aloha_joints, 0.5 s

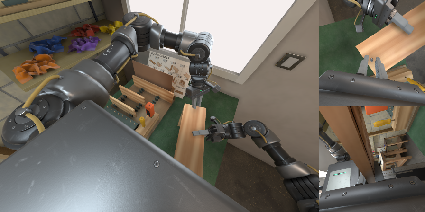R joints 48 23 -65 85 -69 49 107, 355 -1 256, -63 78 0, 1 1 -100, 15. L joints 95 19 -98 98 -69 15 54, 492 57 294, -14 -28 -95, -88 47 -1, 21. Torso joints 877. Base. Head 34 55. Camera 110 40 761, 47 32 -82, 56 -83 0
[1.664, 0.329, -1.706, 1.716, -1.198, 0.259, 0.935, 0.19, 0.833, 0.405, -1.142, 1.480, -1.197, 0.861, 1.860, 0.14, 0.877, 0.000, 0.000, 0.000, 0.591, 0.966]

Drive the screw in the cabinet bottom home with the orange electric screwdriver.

[1.755, 0.403, -1.756, 1.818, -1.222, 0.327, 0.777, 0.60, 0.832, 0.404, -1.142, 1.477, -1.196, 0.866, 1.859, 0.00, 0.877, 0.000, 0.000, 0.000, 0.590, 0.966]
